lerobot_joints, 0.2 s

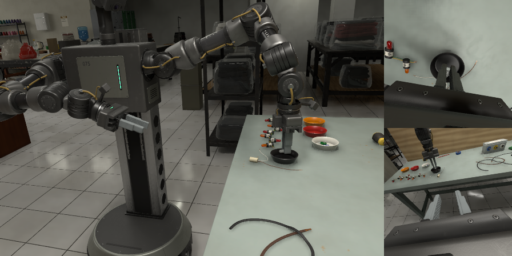R joints 79 -3 -84 96 -27 -8 -100, 411 290 141, -6 94 -35, 100 8 3, 36. L joints 3 114 -36 92 -57 23 17, 283 718 39, 0 0 -100, 96 29 0, 9. Torso joints 616. Camera 1174 671 424, -90 -27 -33, -26 96 -5
{"right_j1.pos": 78.9, "right_j2.pos": -3.1, "right_j3.pos": -83.6, "right_j4.pos": 95.9, "right_j5.pos": -27.5, "right_j6.pos": -8.3, "right_j7.pos": -99.9, "right_grip.pos": 32, "left_j1.pos": 3.5, "left_j2.pos": 114.4, "left_j3.pos": -35.6, "left_j4.pos": 92.4, "left_j5.pos": -57.4, "left_j6.pos": 23.1, "left_j7.pos": 17.2, "left_grip.pos": 8, "t1.pos": 616.0}

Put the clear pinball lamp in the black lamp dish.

{"right_j1.pos": 78.9, "right_j2.pos": -3.0, "right_j3.pos": -83.5, "right_j4.pos": 95.9, "right_j5.pos": -27.5, "right_j6.pos": -8.4, "right_j7.pos": -99.9, "right_grip.pos": 32, "left_j1.pos": 3.5, "left_j2.pos": 112.8, "left_j3.pos": -36.5, "left_j4.pos": 92.4, "left_j5.pos": -56.4, "left_j6.pos": 21.4, "left_j7.pos": 17.3, "left_grip.pos": 7, "t1.pos": 616.1}
